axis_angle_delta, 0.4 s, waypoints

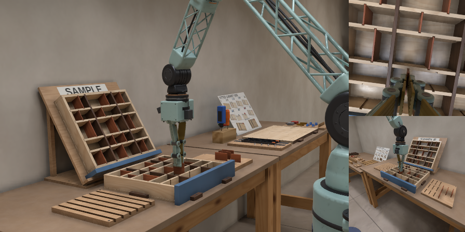R 732 -192 105, 0 0 -100, 2 -100 0, 3. Camera -177 1108 477, 58 -81 -12, -82 -58 -2

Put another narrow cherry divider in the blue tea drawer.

position: 0.0 0.0 -1.8; gripper: 0.0
